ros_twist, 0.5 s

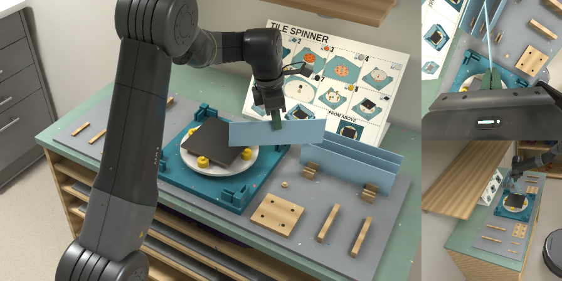R 636 -53 174, 11 -17 -98, -83 -56 0, 2. Base. Camera -214 -396 888, 64 41 -65, 53 -85 -1

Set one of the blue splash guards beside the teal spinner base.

twist: {linear: {x: -0.030, y: 0.199, z: 0.000}, angular: {x: 0.00, y: 0.01, z: 0.69}}
gripper: {position: 0.000}
cmd_vel: {linear: {x: 0.000, y: 0.000}, angular: {z: 0.000}}
